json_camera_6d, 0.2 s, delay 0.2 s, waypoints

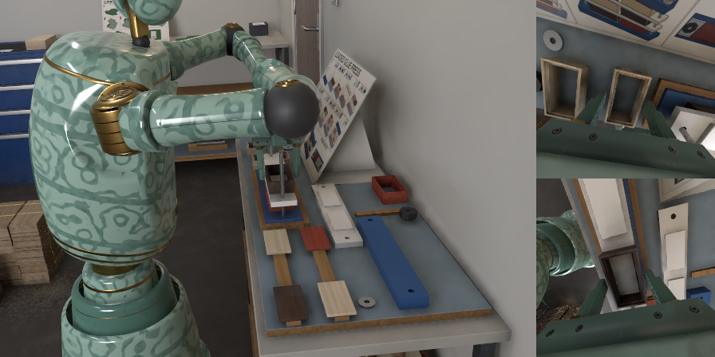R 25 -13 1213, 5 92 39, 99 -8 6, 66. L 7 -66 1481, 4 91 40, 10 40 -91, 66. Base. Camera 572, -5 -92 -39
{"right": {"position": [0.025, -0.013, 1.213], "rotation": [-0.090, -0.385, 0.918, 0.995, -0.077, 0.065], "gripper": 0.066}, "left": {"position": [0.007, -0.066, 1.481], "rotation": [0.994, -0.078, 0.073, 0.098, 0.396, -0.913], "gripper": 0.066}, "base": [0.000, 0.000, 0.000]}

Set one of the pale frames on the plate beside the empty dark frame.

{"right": {"position": [0.021, -0.044, 1.180], "rotation": [-0.090, -0.389, 0.917, 0.995, -0.077, 0.065], "gripper": 0.066}, "left": {"position": [0.006, -0.060, 1.484], "rotation": [0.994, -0.079, 0.072, 0.097, 0.393, -0.914], "gripper": 0.047}, "base": [0.000, 0.000, 0.000]}
